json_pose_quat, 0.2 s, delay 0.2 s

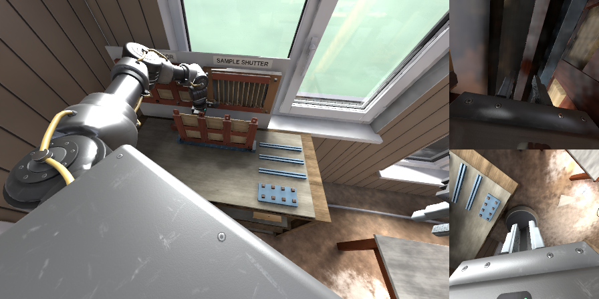R 380 -259 390, 0 0 -100, -29 -96 0, 22. L 561 503 87, 0 0 -100, -90 -44 0, 36. Base. Head 34 54. Camera 111 41 709, 48 33 -81, 56 -83 0
{"right": {"position": [0.380, -0.259, 0.390], "rotation": [0.002, 0.989, -0.145, 0.001], "gripper": 0.022}, "left": {"position": [0.561, 0.503, 0.087], "rotation": [0.000, -0.849, 0.529, 0.002], "gripper": 0.036}, "base": [0.000, 0.000, 0.000], "head": [0.599, 0.948]}

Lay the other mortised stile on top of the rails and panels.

{"left": {"position": [0.561, 0.502, 0.078], "rotation": [0.001, -0.849, 0.529, 0.001]}, "head": [0.598, 0.948]}
